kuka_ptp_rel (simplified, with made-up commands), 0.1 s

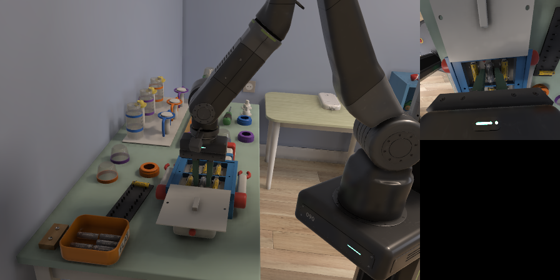R joints 34 39 106 0 35 95, 355 -277 78, 0 0 -100, 77 -63 0, 21. Torso joints 430. Base. Camera 776 386 585, -49 -75 -45, -85 53 4

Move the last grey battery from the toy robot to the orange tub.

PTP_REL {A1 -0.03, A2 0.05, A3 0.05, A4 0.00, A5 -0.10, A6 0.03}
